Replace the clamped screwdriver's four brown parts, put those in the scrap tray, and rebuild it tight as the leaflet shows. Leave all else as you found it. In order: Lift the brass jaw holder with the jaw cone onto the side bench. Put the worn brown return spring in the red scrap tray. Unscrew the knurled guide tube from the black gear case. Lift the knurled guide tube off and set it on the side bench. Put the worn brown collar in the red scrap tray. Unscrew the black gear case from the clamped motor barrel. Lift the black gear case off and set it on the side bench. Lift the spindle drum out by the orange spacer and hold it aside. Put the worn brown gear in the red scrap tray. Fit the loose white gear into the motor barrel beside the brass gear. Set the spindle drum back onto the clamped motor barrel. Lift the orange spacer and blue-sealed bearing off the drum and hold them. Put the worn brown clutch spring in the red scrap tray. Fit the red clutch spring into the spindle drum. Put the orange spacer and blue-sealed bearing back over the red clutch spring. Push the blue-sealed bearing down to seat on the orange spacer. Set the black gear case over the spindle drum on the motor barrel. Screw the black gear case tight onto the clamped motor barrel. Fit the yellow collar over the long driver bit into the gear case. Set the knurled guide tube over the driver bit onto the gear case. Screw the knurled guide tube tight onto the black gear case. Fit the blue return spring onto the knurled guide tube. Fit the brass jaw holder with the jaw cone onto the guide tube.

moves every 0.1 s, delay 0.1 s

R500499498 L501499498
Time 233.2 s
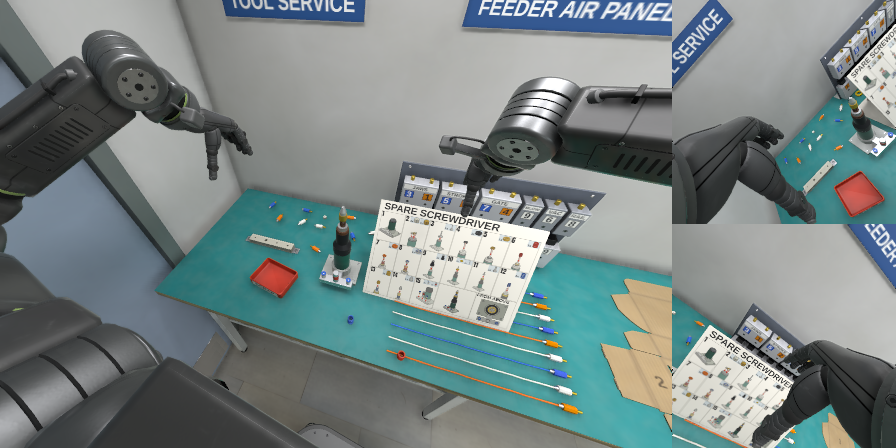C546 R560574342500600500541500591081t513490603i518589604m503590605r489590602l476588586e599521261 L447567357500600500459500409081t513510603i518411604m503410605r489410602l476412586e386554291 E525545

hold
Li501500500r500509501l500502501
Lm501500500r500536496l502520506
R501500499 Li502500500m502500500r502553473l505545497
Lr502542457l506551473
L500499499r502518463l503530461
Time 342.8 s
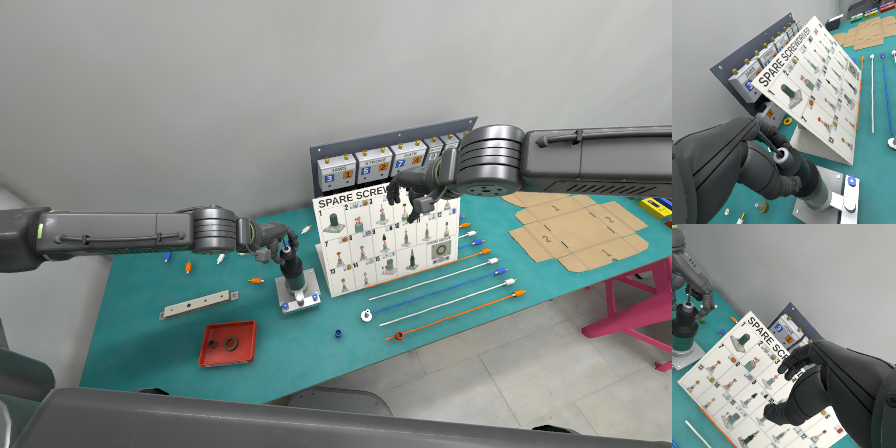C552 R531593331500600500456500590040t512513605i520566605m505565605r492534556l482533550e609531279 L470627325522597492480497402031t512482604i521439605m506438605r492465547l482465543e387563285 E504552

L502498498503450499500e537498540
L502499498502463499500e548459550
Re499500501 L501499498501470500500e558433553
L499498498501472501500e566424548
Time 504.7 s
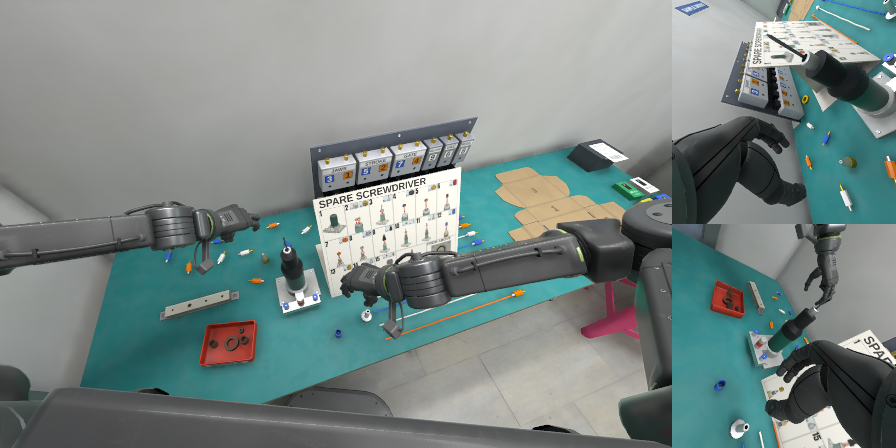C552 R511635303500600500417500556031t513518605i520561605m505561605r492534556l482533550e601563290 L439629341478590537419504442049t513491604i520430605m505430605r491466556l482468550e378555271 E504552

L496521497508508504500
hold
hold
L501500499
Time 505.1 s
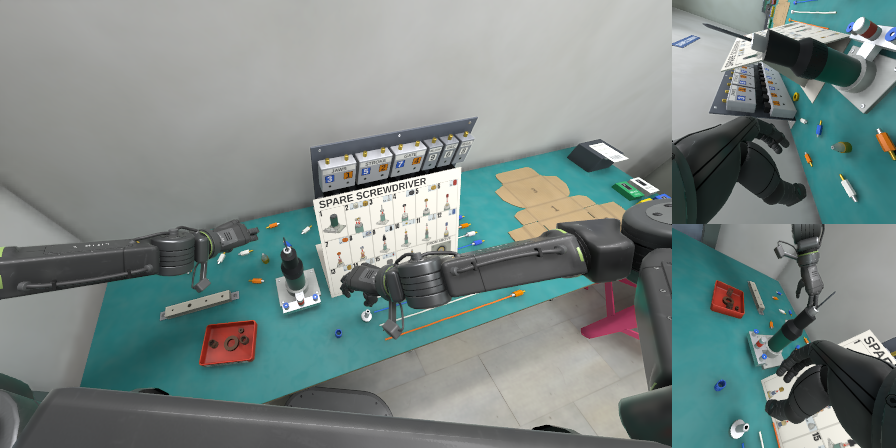C552 R511635303500600500417500556031t513518605i520561605m505561605r492534556l482533550e601563290 L437638341477583550412505452049t512491604i520430605m505430605r491466556l482468550e377560269 E504552

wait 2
Li500499500m500501500
Lt500505501i498494501m499511496
Lt500512501i496487501m499524483
Lt500516499i494484499m500528468
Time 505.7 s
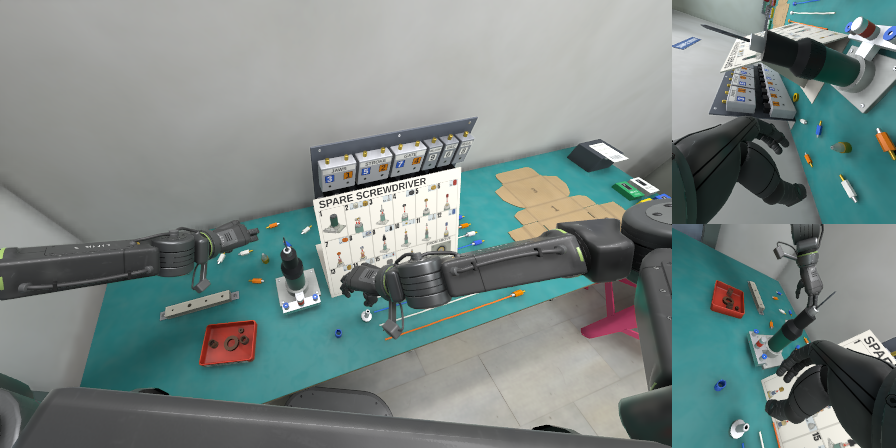C552 R511635303500600500417500556031t513518605i520561605m505561605r492534556l482533550e601563290 L437638341478583550412505453051t512495605i519425606m504438602r491466556l482468550e377560269 E504552

Lt500513498i495489497m501520468
Lm501509477
hold
Lm500501495
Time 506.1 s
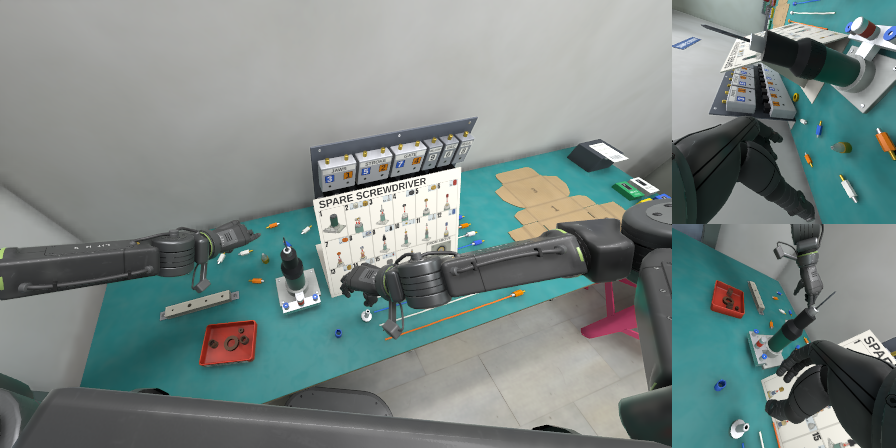C552 R511635303500600500417500556031t513518605i520561605m505561605r492534556l482533550e601563290 L437638341478583550412505452058t512510603i513414605m505463566r491466556l482468550e377560269 E504552

Lm500500498
B499503495
B498510484
B496521468
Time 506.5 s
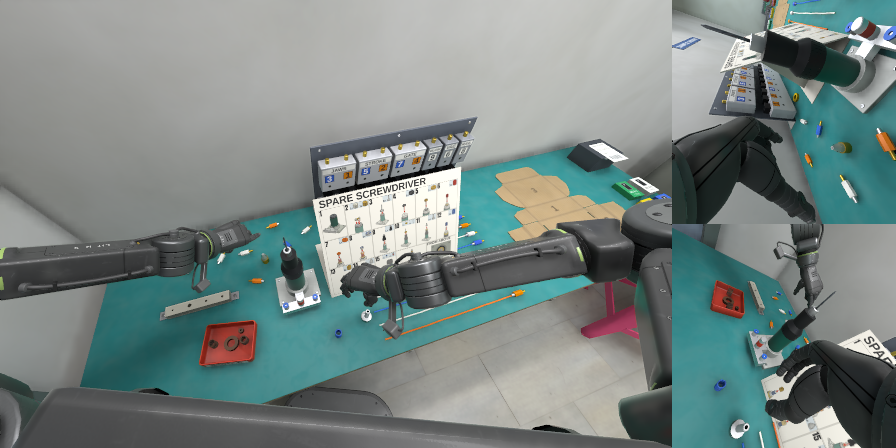C552 R511635303500600500417500556031t513518605i520561605m505561605r492534556l482533550e600563289 L436638341477583550412505452058t512510603i513415605m505464563r491466556l482468550e376560270 E504552

B494531453
B492540441
B492545433
B492548428
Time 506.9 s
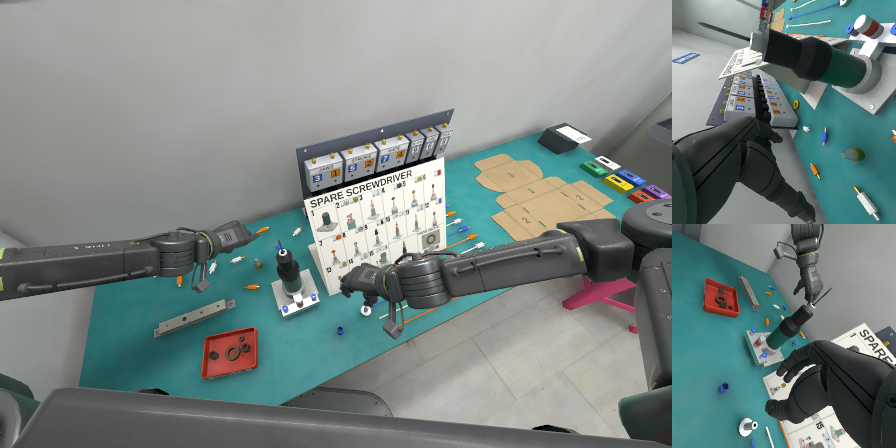C552 R511635303500600500417500556031t513518605i520561605m505561605r492534556l482533550e600563290 L436638341477583550412505452058t512510603i513415605m505464563r491466556l482468550e376560269 E504552

B492547428
B492544432
B493539440
B494532452
